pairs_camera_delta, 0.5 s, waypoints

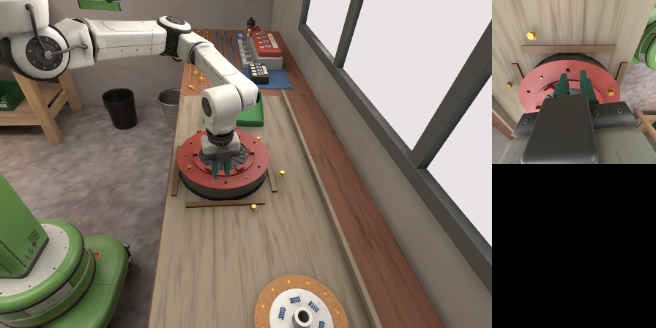R -72 24 794, -5 73 68, -96 15 -23, 24. Base. Camera 696, 6 -73 -68

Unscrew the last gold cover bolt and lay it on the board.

position x=-80 y=-30 z=+29 rotation rx=-3.1 ry=+44.0 rz=+40.9 | base forward=+0 left=+0 turn_left=+0.0
